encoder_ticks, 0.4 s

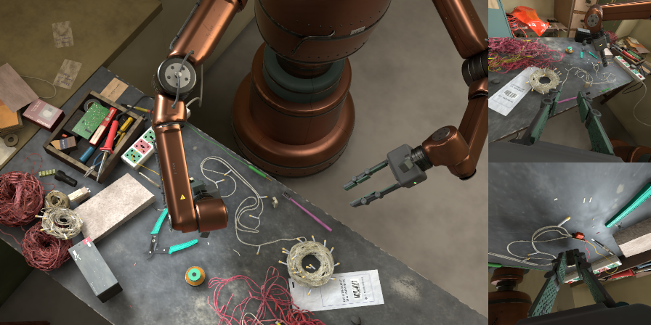R joints 76 59 -85 46 -84 111 -10, 538 -470 40, -63 -13 -77, 20 -98 0, 20. L joints 61 35 -38 75 -83 62 -49, 680 -52 175, 13 -81 -58, -99 -16 0, 38. Torso joints 305. Camera 1213 -481 1686, -40 9 -91, 17 99 3
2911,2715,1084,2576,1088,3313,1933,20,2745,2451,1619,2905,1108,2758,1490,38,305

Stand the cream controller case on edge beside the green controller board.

2907,2704,1072,2560,1091,3300,1925,0,2745,2451,1619,2904,1109,2758,1489,38,305
